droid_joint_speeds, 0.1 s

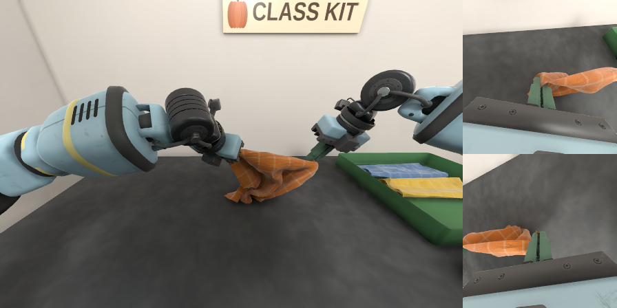R joints 147 45 -89 85 -77 77 38, 654 -229 144, 36 32 -88, 11 -95 -30, 2. L joints 141 22 -83 95 -112 70 52, 652 4 144, 65 -31 -70, -43 -90 0, 2. Torso joints 217. Base. Head 0 26. Camera 264 0 346, 90 0 -44, 0 -100 0

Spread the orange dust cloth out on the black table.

[0.01, -0.05, 0.14, -0.15, 0.19, 0.03, -0.11, 1.00, 0.03, 0.16, 0.13, -0.05, 0.27, -0.16, -0.70, 1.00, 0.000, 0.000, 0.000, 0.00, 0.00, 0.00]
